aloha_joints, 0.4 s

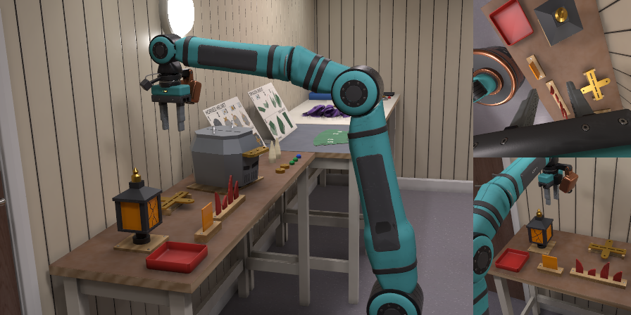R joints -12 6 77 -1 97 102, 692 131 336, 0 -1 -100, 100 0 0, 48. Camera -378 1415 641, 54 -81 -24, -84 -54 -4
[-0.208, 0.098, 1.342, -0.010, 1.699, 1.783, 0.43]

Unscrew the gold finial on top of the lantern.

[-0.335, 0.215, 1.217, -0.001, 1.705, 2.372, 0.43]
